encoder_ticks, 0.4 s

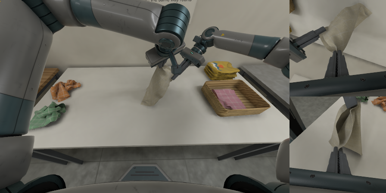R joints 100 44 -102 84 -39 78 -82, 604 -168 209, -30 62 -72, 91 43 -1, 2. L joints 114 8 -92 116 72 -90 -45, 576 -81 308, 65 -7 -76, -31 88 -35, 2. Torso joints 653. Base. Head 0 49. Camera 134 -1 575, 66 0 -75, 0 -100 0
3183,2550,893,3007,1603,2935,1114,2,3348,2142,1003,3364,2868,1029,1536,2,653,0,0,2048,2048,2602

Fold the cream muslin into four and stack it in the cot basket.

3247,2555,890,3053,1573,2923,1211,4,3349,2180,1059,3315,2969,1027,1547,0,653,0,0,2048,2048,2601
